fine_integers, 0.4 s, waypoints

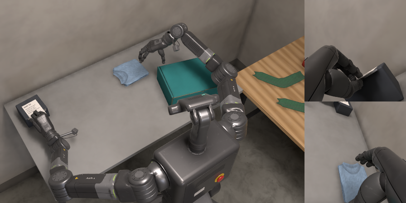R 610 -240 193, 0 13 -99, 54 83 11, 96, tips 15 -12 123, 21 105 124, 4 106 125, -13 107 121, -28 103 103. L 708 366 81, 88 7 -47, -46 -3 -88, 0, tips 15 -39 124, 21 -52 126, 4 -53 125, -13 -51 122, -27 -50 109. Base. Camera -410 539 1560, 47 -37 -80, -58 -82 3
61049,-24047,19259,-8769,-29685,-1899,9600,1492,-1186,12267,2088,10543,12430,418,10637,12531,-1261,10680,12149,-2782,10329,10284,70755,36582,8054,-15991,14913,-8965,0,1516,-3855,12380,2091,-5221,12613,363,-5265,12526,-1268,-5075,12238,-2729,-4963,10930,0,0,0

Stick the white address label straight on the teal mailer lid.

61077,-24035,19258,-8770,-29685,-1900,9600,1579,-1165,12315,2082,10539,12432,422,10669,12524,-1254,10652,12156,-2811,10380,10281,70771,36581,7749,-16033,14966,-8937,33,1721,-5751,11581,2009,-3715,12003,475,-4645,12231,-1205,-4655,12006,-2704,-4900,10919,0,11,2
